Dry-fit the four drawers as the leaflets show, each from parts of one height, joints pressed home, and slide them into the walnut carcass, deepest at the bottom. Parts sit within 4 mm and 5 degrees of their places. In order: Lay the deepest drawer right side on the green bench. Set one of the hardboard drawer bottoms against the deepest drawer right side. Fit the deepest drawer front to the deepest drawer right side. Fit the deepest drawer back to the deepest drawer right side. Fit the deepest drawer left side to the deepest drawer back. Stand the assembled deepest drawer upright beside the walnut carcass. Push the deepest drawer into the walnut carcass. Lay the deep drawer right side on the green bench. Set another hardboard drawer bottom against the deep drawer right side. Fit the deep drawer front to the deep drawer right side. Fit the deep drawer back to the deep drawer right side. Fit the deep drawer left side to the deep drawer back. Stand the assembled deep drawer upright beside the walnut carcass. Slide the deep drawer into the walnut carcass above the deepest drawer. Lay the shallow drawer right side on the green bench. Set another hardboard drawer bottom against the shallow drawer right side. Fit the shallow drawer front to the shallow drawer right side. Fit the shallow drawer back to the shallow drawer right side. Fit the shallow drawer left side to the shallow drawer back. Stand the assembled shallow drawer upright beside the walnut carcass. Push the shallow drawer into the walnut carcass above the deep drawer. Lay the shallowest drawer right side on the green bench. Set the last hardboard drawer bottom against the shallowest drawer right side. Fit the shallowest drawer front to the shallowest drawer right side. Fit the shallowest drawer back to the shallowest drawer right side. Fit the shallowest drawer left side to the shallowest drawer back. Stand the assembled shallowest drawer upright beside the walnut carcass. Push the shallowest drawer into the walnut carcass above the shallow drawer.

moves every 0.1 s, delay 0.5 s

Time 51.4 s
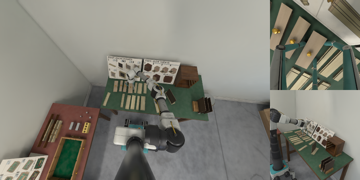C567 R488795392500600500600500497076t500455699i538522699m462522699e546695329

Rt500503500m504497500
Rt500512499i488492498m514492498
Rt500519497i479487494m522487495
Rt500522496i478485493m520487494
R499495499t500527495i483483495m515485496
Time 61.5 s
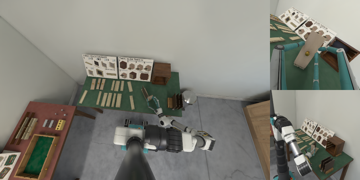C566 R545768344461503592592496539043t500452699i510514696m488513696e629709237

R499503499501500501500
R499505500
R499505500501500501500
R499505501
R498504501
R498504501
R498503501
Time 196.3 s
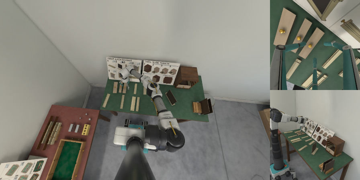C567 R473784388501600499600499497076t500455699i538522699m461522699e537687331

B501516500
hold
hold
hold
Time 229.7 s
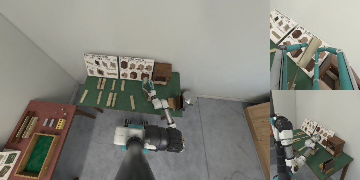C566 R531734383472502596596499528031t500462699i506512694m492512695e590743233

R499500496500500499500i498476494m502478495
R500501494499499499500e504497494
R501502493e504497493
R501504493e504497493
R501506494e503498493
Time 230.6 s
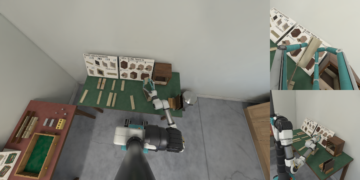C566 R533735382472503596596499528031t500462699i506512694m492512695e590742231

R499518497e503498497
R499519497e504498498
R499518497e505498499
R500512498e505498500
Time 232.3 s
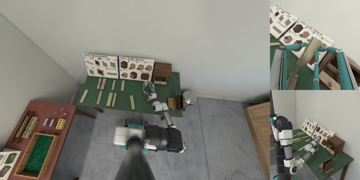C566 R534746380472503596596499528034t500459699i507513694m492512695e590742228

Rt500497501i518506503m483506503
Rt500502500i509502501m492502501
Rt500504500i504500501
R499498498500500499500t500504500m498500500
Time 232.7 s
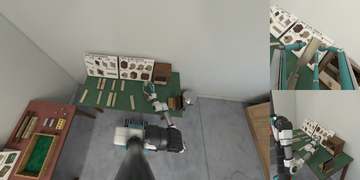C566 R534746380472503596596499528052t500453699i518516696m481516696e590742228

R501494492500499497500t500504500i501500500
R503489487498497494500t500503500i501500500
R503485488495492486500e529485499
R501484494493488477500e543478516
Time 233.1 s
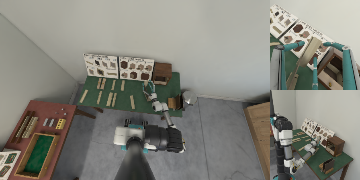C566 R534746380472503596596499528076t500452699i536522699m463522699e590742228

R498483501491483468500e557469536
R497483505491480463500e565459553
R497484507490478460500
R496485506490478459500
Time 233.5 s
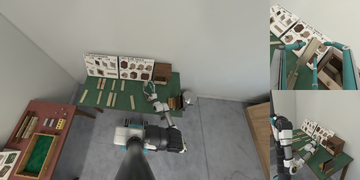C566 R535744377469507595595493531075t500456699i538522699m463522699e594740226

R496484506490477460500
R495484506489477460500
R494483507487477462500
R493483508485477463500e494467582
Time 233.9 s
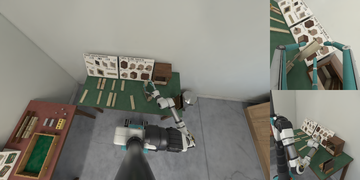C566 R533740377458531585577463552075t500456699i538522699m463522699e612729241

R492483508483477465500e483469583
R491483508481477467500e475466583
R491484508479478469500e469459583
R491485508476480471500e462454580
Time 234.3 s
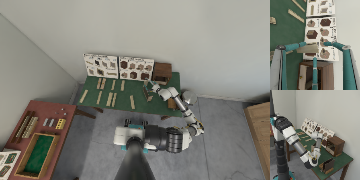C566 R532738379459560569538443573075t500456699i538522699m463522699e621714267

R491486508474483474500e460445575
R491487508472487477500e458438568
R493489507475491481500e462442554
R495491506479495486500e467453539
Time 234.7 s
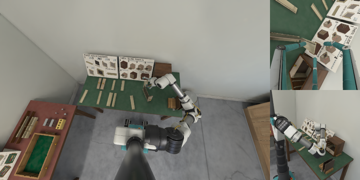C566 R530735380472585544495453588075t500456699i538522699m463522699e614704295

R497494503487498492500e479472522
hold
R500498499
hold
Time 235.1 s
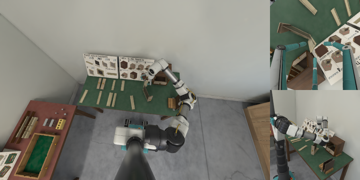C567 R529732380493599512470487594075t500456699i538522699m462522699e601685318

hold
hold
Rt500506500i495497500m505497500
Rt500511500i490495500m509495500e502495500
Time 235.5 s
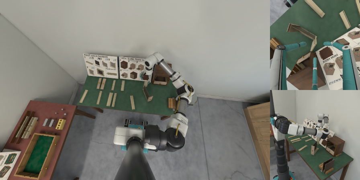C567 R530731380500600500467500595075t500456699i538522699m463522699e596677323

Rt500512500i490494500m510494500
Rt500512500i490494500m510494500
Rt500512500i490494500m510494500
Rt500501500i498499500m501499500
Rt500508498i489494497m510494497
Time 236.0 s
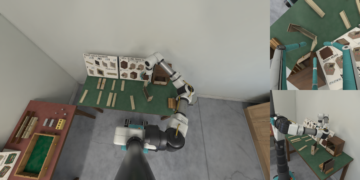C567 R530731380500600500467500595068t500460699i535520699m465520699e596677323

Rt500503500i498499500m502499500
Rt500504501i497499501m502499501
Rt500505499i494496499m506497499
Rt500516495i479488493m521488493
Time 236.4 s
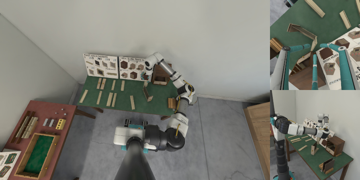C567 R530731380500600500468500595036t500476699i522512699m478512699e596676323

Rt500498501i502501501m499501501
hold
Rt500491503e503493500
Rt500498500m497502501
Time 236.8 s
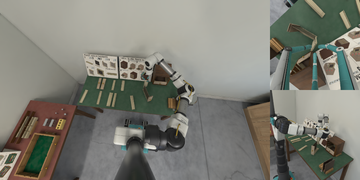C567 R530731380500600500468500595029t500480700i518510699m481511699e596676323

Re504490500
hold
Re502490501
Re502491501
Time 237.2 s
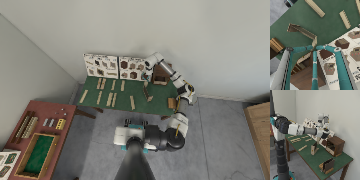C567 R530731380500600500467500595025t500480700i516509699m484510699e596676324

hold
R499501499
R498507499
R498512499500499500500
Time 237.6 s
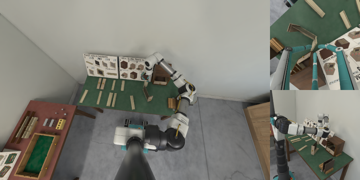C567 R530731380500600500467500595028t500480700i518510700m482510700e597673324

R498515499
R499514499
R499513499
R499510499
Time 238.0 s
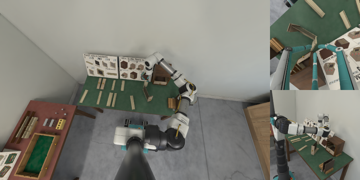C567 R530731380500600500468500595028t500479700i518510700m482510700e597672324

hold
hold
hold
R499499499
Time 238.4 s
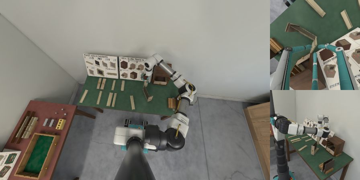C567 R529736380500600500467500594028t500479700i518510700m482510700e597674323

hold
Rt500503500i497498500m503498500
Rt500505500i495497500m505497500
Rt500505500i495497500m505497500
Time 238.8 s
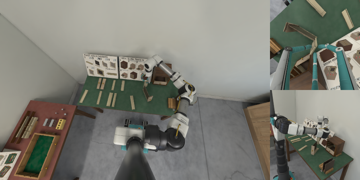C567 R529739380500600500467500594028t500479700i518510700m482510700e597675323

Rt500505500i495497500m505497500
Rt500505500i495497500m505497500
Rt500501500i495497500m505497500
Ri495497500m505497500
Ri499500499m505497499
Rm505497499
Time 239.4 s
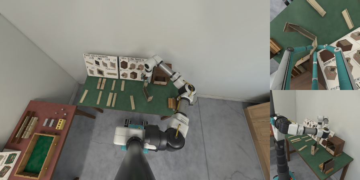C567 R529739380500600500467500594015t500485700i512507700m488507700e597675323

Rt500509497i490494496m508495496
Rt500517494i480488492m516489492
Rt500522491i474484487m524485486
R499500499m524485487
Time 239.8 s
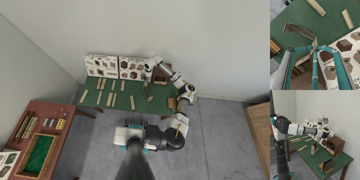C567 R529739381500600500467500594007t500485700i507505700m494504700e597675323

R498506500499500499500
R498514501498500499500
R498522501498499499500
R498526500
R499528500
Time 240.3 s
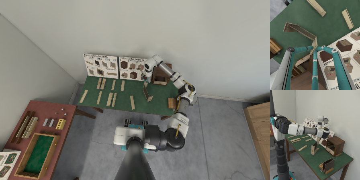C567 R529739380500600500467500594002t500488699i504503699m496503699e597675323

R499528499500499500500
R499527499
R499524499500499500500
R499516499
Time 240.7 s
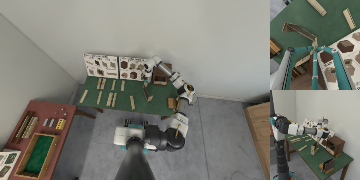C567 R529744381501600498466502594002t500488698i504503699m496503699e595678323

R499508499
hold
hold
hold
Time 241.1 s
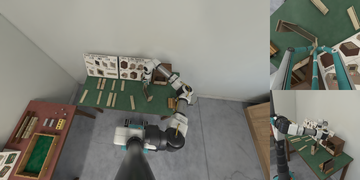C567 R529753381501600498465502594002t500488698i504503699m496503699e595682323

R499501499
R499503499
R499505498
R499506498501500500500
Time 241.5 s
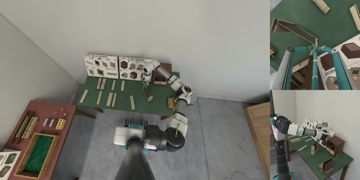C567 R529756381501600498465502594002t500488698i504503699m496503699e594682323

R499506498
R499506498
R499505498
R499504499
R499503499
